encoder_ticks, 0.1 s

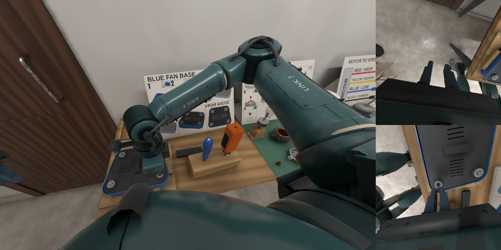R joints 99 14 -104 118 -87 75 15, 309 4 108, -1 0 -100, 100 -5 -1, 8. L joints 118 78 -121 108 94 -85 -158, 399 402 145, 0 1 -100, -12 -99 -1, 27. Torso joints 351. Base. Head -19 46. Camera 105 -27 501, 66 -23 -72, -33 -94 0
3179,2207,863,3387,1059,2903,2221,8,3395,2932,671,3282,3120,1075,248,27,351,0,0,2048,1828,2569

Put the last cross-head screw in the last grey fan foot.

3169,2206,854,3383,1045,2896,2221,0,3395,2931,671,3281,3120,1075,248,27,351,0,0,2048,1829,2568
